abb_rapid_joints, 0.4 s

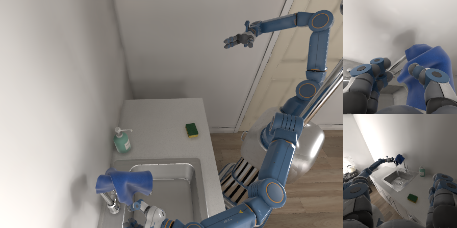R joints 10 17 8 100 64 82 -10, 444 -56 1415, -3 100 -7, 96 1 -28, 115, tips 0 -72 116, 15 70 117, -15 70 117. L joints 108 78 114 46 138 -45 -114, 257 877 1210, 90 39 -20, 42 -61 67, 30, tips 0 27 116, 15 -25 118, -15 -25 117. Torso joints 322. Camera 41 910 1919, 46 -49 -74, -73 -68 0
T_ROB_R: MoveAbsJ [10.5,17.1,7.5,100.5,64.3,82.4,-10.0], vmax, fine, tool0;
T_ROB_R: g_MoveTo 114.6;
T_ROB_R: Set_thumb [0.0,-71.6,115.8];
T_ROB_R: Set_index [15.3,70.4,117.4];
T_ROB_R: Set_middle [-15.3,70.4,117.4];
T_ROB_L: MoveAbsJ [108.2,77.9,113.7,45.7,138.1,-45.1,-113.7], vmax, fine, tool0;
T_ROB_L: g_MoveTo 30.0;
T_ROB_L: Set_thumb [0.0,27.2,116.1];
T_ROB_L: Set_index [15.4,-25.5,117.6];
T_ROB_L: Set_middle [-15.2,-25.3,117.5];
Set_torso [321.5];

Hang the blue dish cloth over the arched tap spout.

T_ROB_R: MoveAbsJ [10.5,17.1,7.5,100.4,64.3,82.4,-10.0], vmax, fine, tool0;
T_ROB_L: MoveAbsJ [122.7,81.2,115.6,65.5,136.4,-41.7,-106.9], vmax, fine, tool0;
T_ROB_L: g_MoveTo 30.2;
T_ROB_L: Set_thumb [0.0,26.8,115.8];
T_ROB_L: Set_index [15.6,-25.7,117.6];
T_ROB_L: Set_middle [-15.0,-26.2,117.3];
